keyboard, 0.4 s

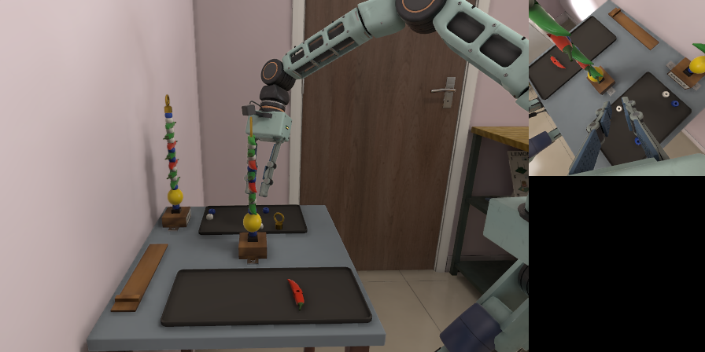R -18 297 840, -19 91 -38, -90 0 44, 25. Camera 1170, 0 30 95, 100 0 0

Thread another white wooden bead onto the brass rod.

> d5 f50 s1 e5
